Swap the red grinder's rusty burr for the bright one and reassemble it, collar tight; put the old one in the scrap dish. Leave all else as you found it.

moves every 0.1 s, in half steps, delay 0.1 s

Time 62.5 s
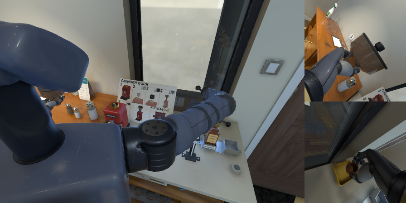C536 R605668446500600500592500539033t516522624i524571625m506571625r490542556l478542551e569586362 L378615416547504588588496453019t518462624i524420629m503437627r487387620l469389598e341641297

R500508498
hold
hold
R500498500
hold
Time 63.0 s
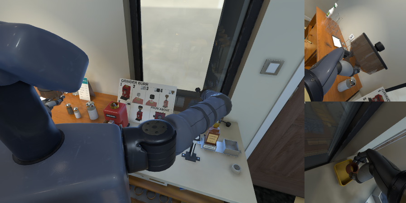C536 R605670446500600500593500537034t516522624i523571625m506571625r490542556l478542551e567588364 L378615416547504588588496453019t518462624i524420629m503437627r487387620l469389598e341641297

R500500500t502536486i498480494
R496510501
R492522500
R492530500
R496532501
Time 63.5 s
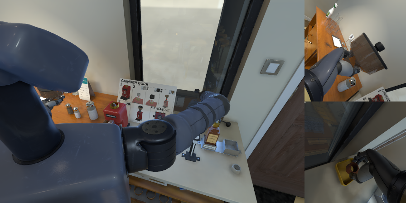C536 R604674446500600499593501537033t515523624i524571625m506571625r490542556l478542551e566590365 L378615416547504588588496453019t518462624i524420629m503437627r487387620l469389598e341641297

R500530500
R500526500
R500520500502502500500
R500514500
R500506500
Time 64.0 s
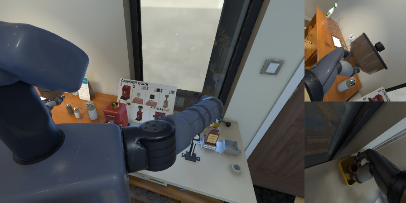C536 R604682446500600500593500536033t515523624i524571625m506571625r490542556l478542551e562595368 L378615416547504588588496453019t518462624i524420629m503437627r487387620l469389598e341641297

hold
R500500498
hold
hold
Rt501519495i498490498m500490497
